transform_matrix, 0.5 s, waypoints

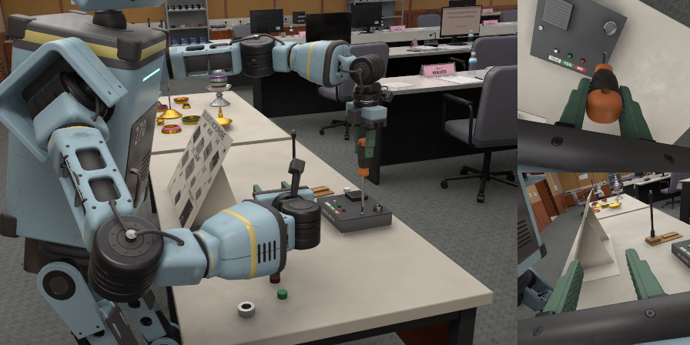R 382 -130 221, -24 97 -5, 97 24 0, 50. L 625 129 219, -1 0 -100, 44 -90 0, 32. Base. Camera 387 -1139 608, -3 94 -33, 100 2 -4
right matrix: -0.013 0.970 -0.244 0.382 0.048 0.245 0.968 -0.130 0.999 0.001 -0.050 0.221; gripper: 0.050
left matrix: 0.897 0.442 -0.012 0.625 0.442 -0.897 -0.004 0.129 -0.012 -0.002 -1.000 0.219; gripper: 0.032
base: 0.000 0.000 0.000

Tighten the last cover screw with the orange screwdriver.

right matrix: -0.012 0.970 -0.244 0.382 0.048 0.244 0.969 -0.130 0.999 0.000 -0.049 0.221
left matrix: -0.008 1.000 0.000 0.622 1.000 0.008 -0.026 0.131 -0.026 0.000 -1.000 0.219; gripper: 0.001
